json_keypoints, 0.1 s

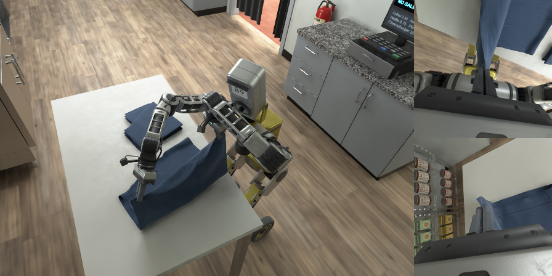R 634 47 973, 53 36 -77, 0 -91 -42, 3. L 240 33 1075, -23 0 -97, 0 -100 0, 2. Base. Camera 814 678 1937, -43 -55 -72, -80 59 3
{"right": {"points": [570.6, 4.0, 1065.3, 633.7, 57.5, 977.6, 633.6, 36.7, 967.9]}, "left": {"points": [267.7, 33.9, 1192.2, 240.5, 22.2, 1075.4, 240.4, 44.4, 1075.3]}, "base": [0.0, 0.0, 0.000]}

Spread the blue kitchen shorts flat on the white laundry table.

{"right": {"points": [571.2, -1.0, 1063.1, 634.4, 51.2, 975.0, 634.3, 33.1, 966.5]}, "left": {"points": [267.0, 24.7, 1189.5, 240.8, 14.2, 1072.4, 240.7, 34.2, 1072.4]}}
